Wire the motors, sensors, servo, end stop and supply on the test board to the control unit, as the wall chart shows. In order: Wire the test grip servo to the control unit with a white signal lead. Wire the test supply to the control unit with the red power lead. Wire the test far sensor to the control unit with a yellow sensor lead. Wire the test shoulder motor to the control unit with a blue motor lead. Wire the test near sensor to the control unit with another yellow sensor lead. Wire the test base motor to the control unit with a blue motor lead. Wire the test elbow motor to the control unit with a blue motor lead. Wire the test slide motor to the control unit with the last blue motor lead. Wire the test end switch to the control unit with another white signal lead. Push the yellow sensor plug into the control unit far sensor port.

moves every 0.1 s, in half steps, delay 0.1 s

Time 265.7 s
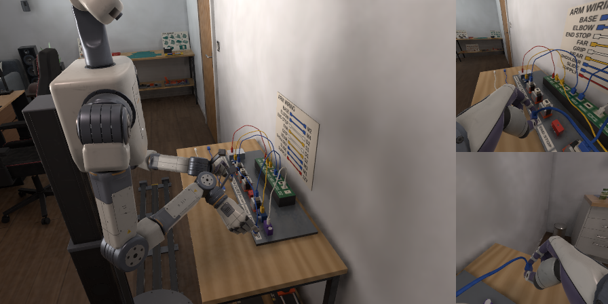C528 R516674444563577513531491405005t514532625i516559626m507545563r490543556l478542551e425647398 L497674523563576515513509401003t509465623i516439625m507455563r490457556l478458551e396647527

R512498508516514488500 L512498502488486484500
R507498504511508493500 L508498500493492489500
L504498499497496495500
R501500503503502499500
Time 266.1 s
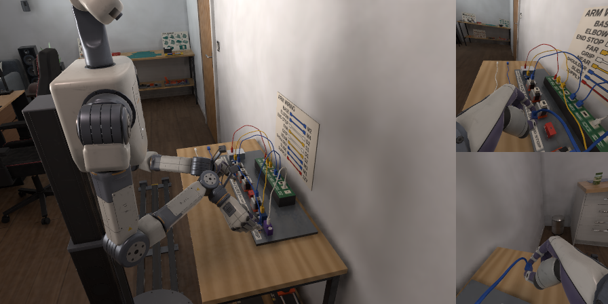C528 R519673445569571515522499403005t514532625i516559626m507545563r490543556l478542551e425648402 L500674524569571515522500402003t509465623i516439625m507455563r490457556l478458551e397647524

hold
R500500500500500500500
L500500500
B500504500
B500516500
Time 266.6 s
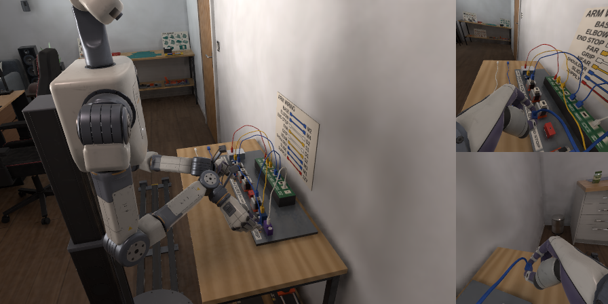C528 R519673445569571515522500402005t514532625i516559626m507545563r490543556l478542551e425648402 L500674523569571516522500402003t509465623i516439625m507455563r490457556l478458551e397647524

B500531500
B500544500
B500553500
B500554500
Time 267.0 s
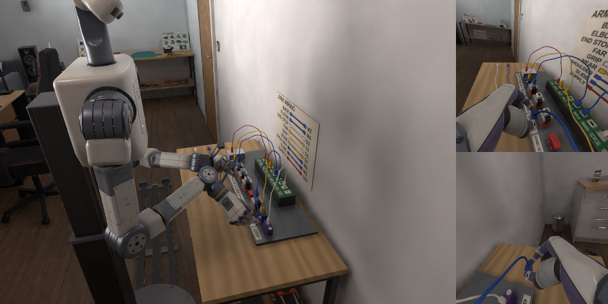C528 R517674456569571516522500402005t514532625i516559626m507545563r490543556l478542551e422648414 L498673534569571516522501402003t509465623i516439625m507455563r490457556l478458551e395647536

B500549500
B500538500
B500523500
hold
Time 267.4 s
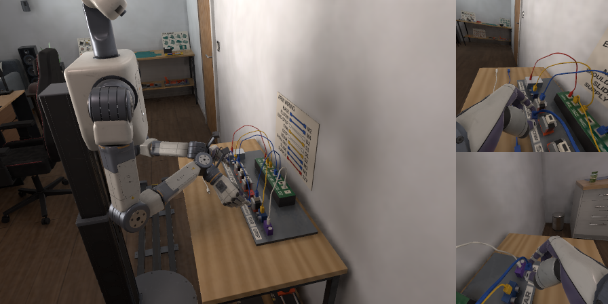C528 R512673479569571515522499402005t514532625i516559626m507545563r490543556l478542551e418648435 L493674557569571515522500402003t509465623i516439625m507455563r490457556l478458551e390647557

hold
hold
hold
hold
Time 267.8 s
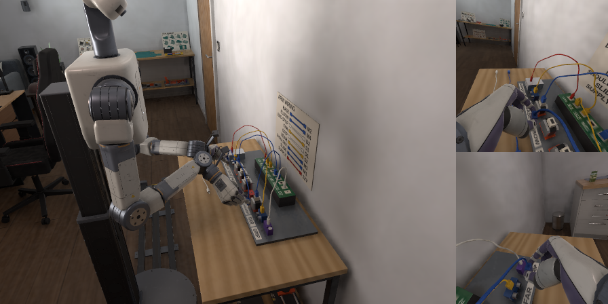C528 R512674479569571515522500402005t514532625i516559626m507545563r490543556l478542551e417648437 L493673557569571516522500402003t509465623i516439625m507455563r490457556l478458551e390647558

hold
hold
hold
hold
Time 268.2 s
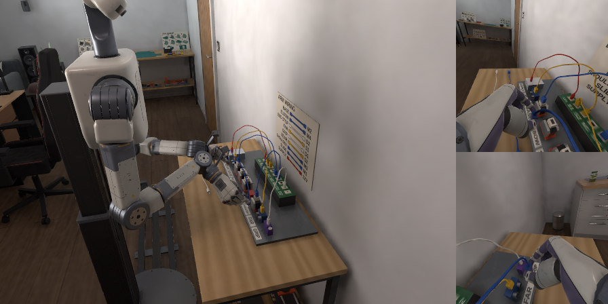C528 R511673480569571515522500402005t514532625i516559626m507545563r490543556l478542551e417648437 L492674558569571516522500402003t509465623i516439625m507455563r490457556l478458551e390647558

hold
hold
R506502506 L517500505
R514506510 L539500508
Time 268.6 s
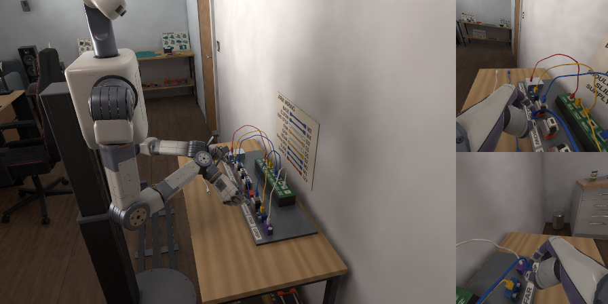C528 R511673480569571515522500402005t514532625i516559626m507545563r490543556l478542551e417648437 L493674558569571516522500402003t509465623i516439625m507455563r490457556l478458551e390647558

R524510516 L561508513
R530512520 L571518516
R526510518 L555526513
R515506513 L529524507t503488497i502514495
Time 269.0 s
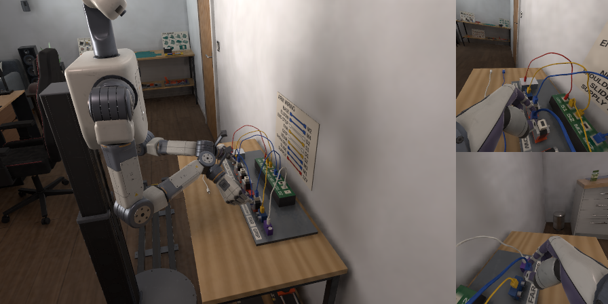C528 R515675483569571515522500402005t514532625i516559626m507545563r490543556l478542551e421648440 L503675560569571516522500402003t509465623i516439625m507455563r490457556l478458551e398648557

R507502504 L508516502t503485496i502517494e511498505
R500500500t501514495 Lt503490497i501511496
L498502499
Lt504489497
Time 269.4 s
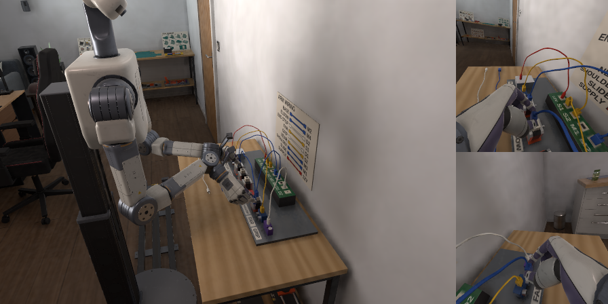C528 R518676484569571515522500402005t514533625i516559626m507545563r490543556l478542551e422648442 L507678561569570516522500402003t508466624i516441625m507455563r490457556l478458551e402647558

hold
hold
hold
L504502499494490500500
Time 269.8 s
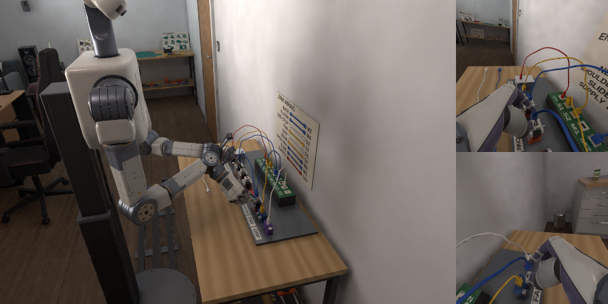C528 R518676484569571515522500402004t513533624i516559626m507545563r490543556l478542551e422648442 L507679561569571516522500402004t508466624i516441625m507455563r490457556l478458551e402647558

L510504501490480499500
L515504500488472498500
L515504500488472498500
L513504498486472498500e539496481
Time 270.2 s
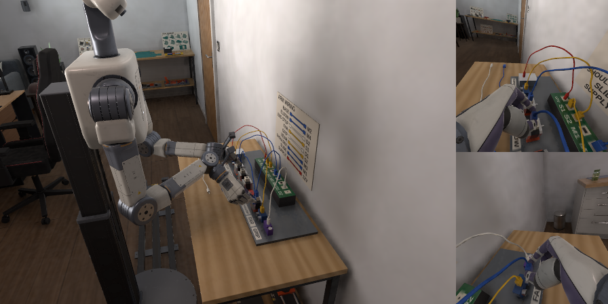C528 R517676484569571515522500402004t513533624i516559626m507545563r490543556l478542551e422648442 L508679562568571520533495406004t508466624i516441625m507455563r490457556l478458551e406647553

L511506499486474498500e540494498
L508502502492484500500e528496504
L504500501
hold
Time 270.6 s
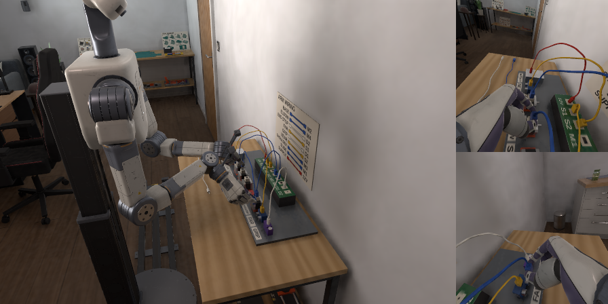C528 R517676484569571515522500402004t513533624i516559626m507545563r490543556l478542551e422648442 L510680562565572525548487413004t508466624i516441625m507455563r490457556l478458551e413646551

hold
hold
L499502502502500494500
L499506502503500490500
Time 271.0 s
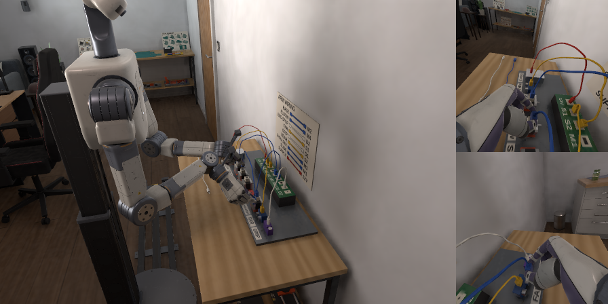C528 R517676484569571515522500402004t513533624i516559626m507545563r490543556l478542551e422648442 L510680562565572525548487413004t508466624i516441625m507455563r490457556l478458551e413646551

L499508502
L499506502
L500506500
L500508500
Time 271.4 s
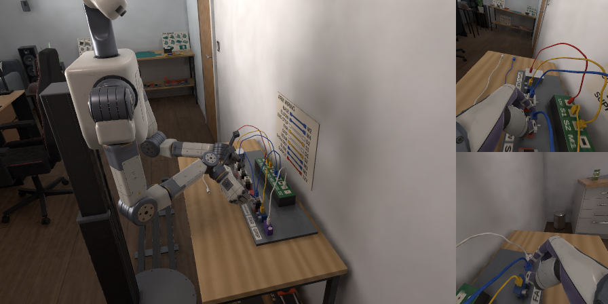C528 R517676484569571515522500402004t513533624i516559626m507545563r490543556l478542551e422648442 L510681562568569526547486413004t508466624i516441625m507455563r490457556l478458551e412647551

L500510500
Rt503514496 L500508500
Lt503487496i502511496
Lt503484495i502513495
